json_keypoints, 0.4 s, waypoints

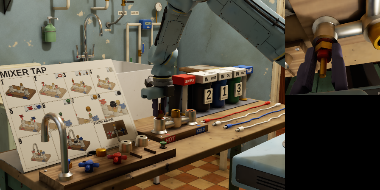R 548 70 72, 0 0 -100, -7 -100 0, 23. Base. Camera -325 1041 399, 69 -69 -20, -71 -71 0
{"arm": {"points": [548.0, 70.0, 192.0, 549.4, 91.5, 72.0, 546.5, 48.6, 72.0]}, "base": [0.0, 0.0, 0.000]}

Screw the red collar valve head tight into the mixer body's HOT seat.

{"arm": {"points": [538.9, 74.9, 191.9, 552.8, 84.8, 71.9, 525.0, 65.1, 71.8]}, "base": [0.0, -0.1, 0.000]}
